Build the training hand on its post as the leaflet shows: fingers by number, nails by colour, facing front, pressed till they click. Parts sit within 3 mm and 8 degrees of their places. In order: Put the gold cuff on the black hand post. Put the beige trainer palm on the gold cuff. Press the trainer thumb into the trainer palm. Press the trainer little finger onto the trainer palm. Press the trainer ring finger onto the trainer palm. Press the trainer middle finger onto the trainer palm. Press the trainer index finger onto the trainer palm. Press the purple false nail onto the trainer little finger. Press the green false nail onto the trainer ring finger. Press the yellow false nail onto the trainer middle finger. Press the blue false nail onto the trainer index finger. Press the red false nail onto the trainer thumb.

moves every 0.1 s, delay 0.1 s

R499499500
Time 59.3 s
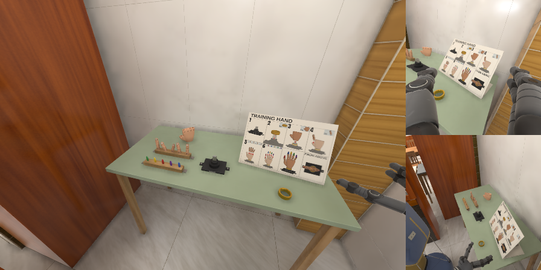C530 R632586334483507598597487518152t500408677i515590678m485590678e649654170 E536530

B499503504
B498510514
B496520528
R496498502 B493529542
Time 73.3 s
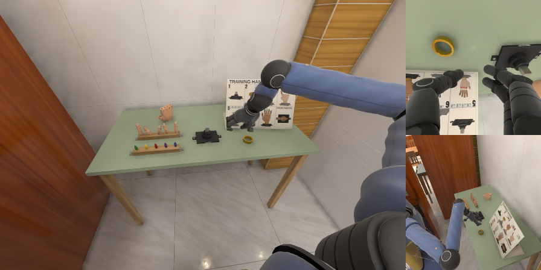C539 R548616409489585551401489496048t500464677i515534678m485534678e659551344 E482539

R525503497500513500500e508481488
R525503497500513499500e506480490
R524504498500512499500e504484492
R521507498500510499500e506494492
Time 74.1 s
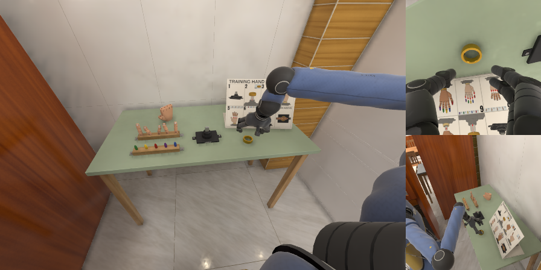C539 R565621408503585552404489524075t500450676i515548678m485548678e664541337 E482539

hold
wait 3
R500498499
R501499499
hold
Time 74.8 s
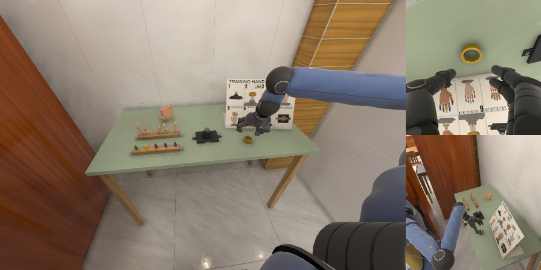C539 R565621408503585552404489524075t500450676i515548678m485548678e664540337 E482539

hold
R500511497e503500496
R500525495e502502497
R500528496e502507498
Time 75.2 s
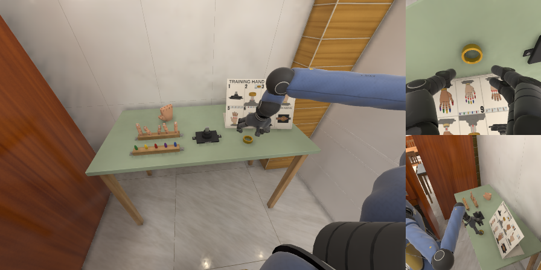C539 R566623408503585552404489524075t500450676i515548678m485548678e664540337 E482539

R500523497
R500513498
R500503498500500500500
hold
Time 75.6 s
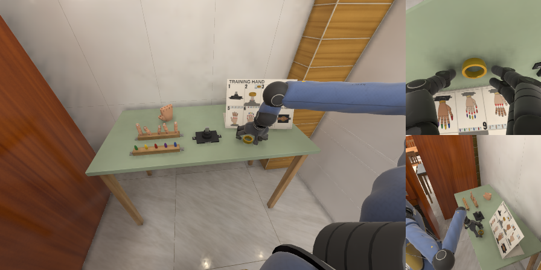C539 R566634407504585552404489524075t500450676i515548678m485548678e664543337 E482539

hold
Rt500504500i500496500m500496500
R499498499t500512500i500488500m500488500
Rt500512500m500488500
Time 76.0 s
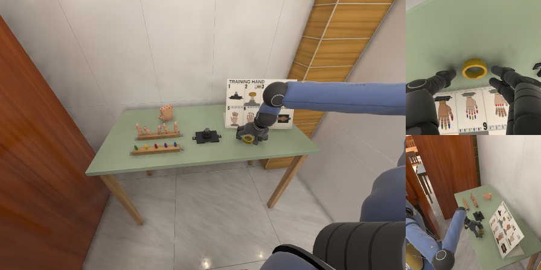C539 R566634407504585552404489525071t500452676i515546678m485546678e664543337 E482539

Rt500512500i500488500m500488500
Rt500503500i500498500m500498500
Rt500503500i500498500m500498500
Rt500506498i500496499m500497499
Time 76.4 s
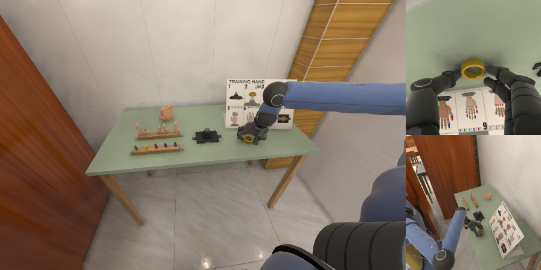C539 R566634407504585552404489525050t500463677i515537678m485535678e664543337 E482539

Rt500508498i500493499m500494499
hold
Rt500508498i500491498m500495499
Ri500490498
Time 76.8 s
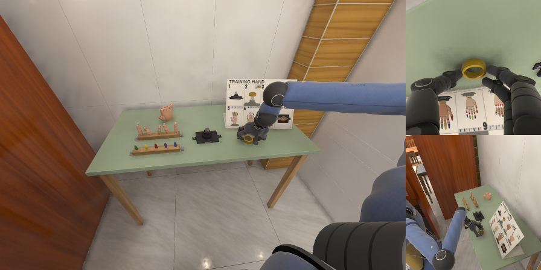C539 R566634407504585552404489525045t500466676i515537678m485530677e664543337 E482539

hold
Rt500507499
R498497499i500489498
R495486500
R488474500500499500500
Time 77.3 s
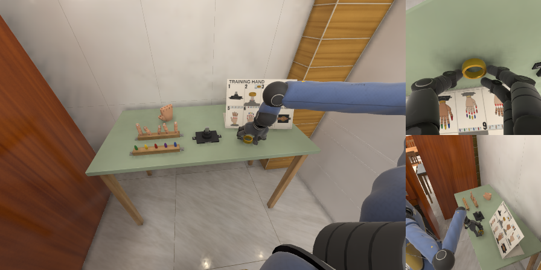C539 R566633407504585552404489525044t500466676i515537678m485528677e664542337 E482539

R473470502500495500500
R459472504500492500500e477479522
R450477506500491499500e470465527
R447479506500491500500e464458526
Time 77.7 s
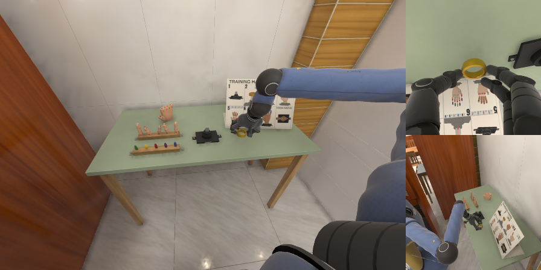C539 R552621409499585552402489517044t500466676i515537678m485528677e657536344 E482539

R447480506500491500500e466464523
R448480505500491500500e468476522
R448481505500490501500e469483520
R448482506500490501500
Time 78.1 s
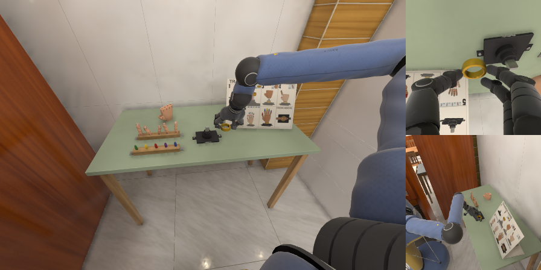C539 R530613412493585552401490503044t500466676i515537678m485528677e641519356 E482539

R451486506500491501500
R455492504500492501500
R467501503500494500500
R480509501500496500500e488504509
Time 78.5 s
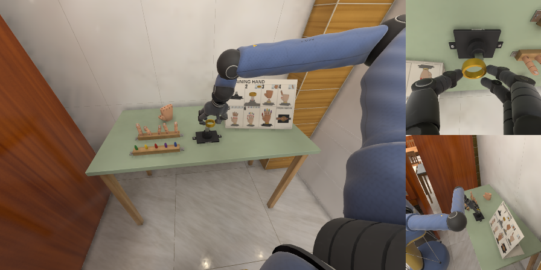C539 R510609415486585550401490491044t500466676i515537678m485528677e626513364 E482539

R491508500
hold
hold
hold
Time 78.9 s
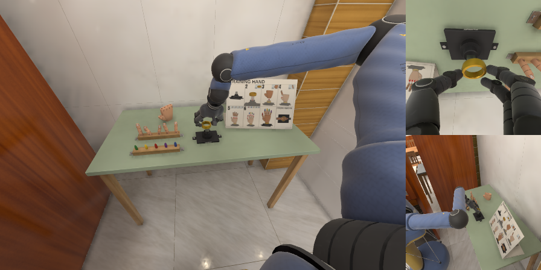C539 R506612415485585550401490489044t500466676i515537678m485528677e622514367 E482539

R502504498501501501500
R504511498501502502500
R504515498
R501515499
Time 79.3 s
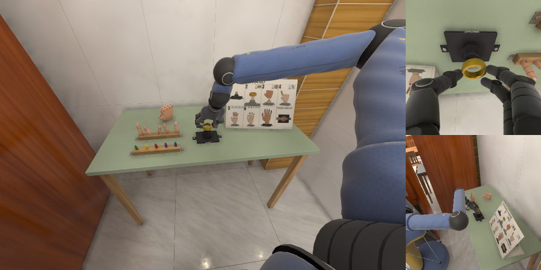C539 R508616415485585551401488490044t500466676i515537678m485528677e623516367 E482539

R499511499
R499508499
R500506498
R500507498e502505500
